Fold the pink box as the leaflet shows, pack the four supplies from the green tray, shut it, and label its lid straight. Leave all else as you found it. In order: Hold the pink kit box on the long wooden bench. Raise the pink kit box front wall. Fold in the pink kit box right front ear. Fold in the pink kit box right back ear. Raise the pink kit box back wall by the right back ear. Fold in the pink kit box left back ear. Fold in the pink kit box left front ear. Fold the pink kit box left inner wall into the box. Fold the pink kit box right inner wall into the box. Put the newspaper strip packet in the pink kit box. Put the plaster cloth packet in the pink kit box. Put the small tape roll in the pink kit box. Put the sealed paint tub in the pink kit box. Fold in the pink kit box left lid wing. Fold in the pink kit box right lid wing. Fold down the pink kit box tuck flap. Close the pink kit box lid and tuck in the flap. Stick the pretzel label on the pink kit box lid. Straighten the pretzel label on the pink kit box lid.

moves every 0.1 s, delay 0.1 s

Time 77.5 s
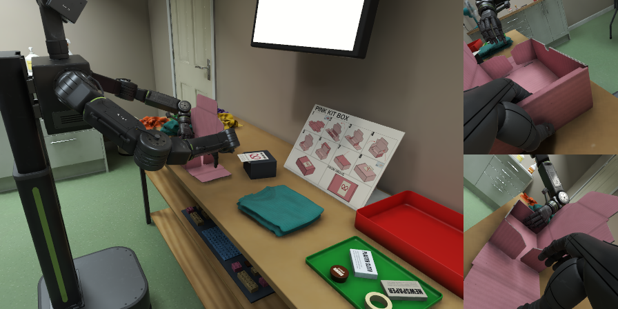C523 R481635548487594532466466588065t513501604i518578605m503578605r489578602l477577591e444590465 L435650620475594476452510587003t516467602i518451605m504452604r489453601l477453591e369585643

R502533495 L495505502493499498500
R498533502 L496505502495499499500
R493525511 L496505501
R489512518 L496504500499499502500
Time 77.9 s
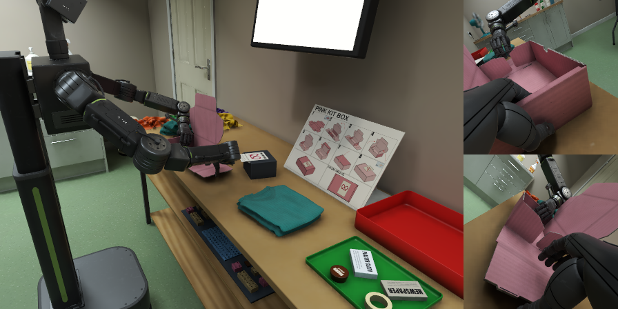C523 R482645546487594532466465587065t513501604i518578605m503578605r489578602l477577591e443594468 L435650620478593470453517587003t516467602i518451605m504452604r489453601l477453591e368587643

R487497521 L497504499503499504500
R487484521e503495501 L498504498506499506500
R487472521e505490498 L498504498508499507500
R486464522t500502501 L498504498508499507500
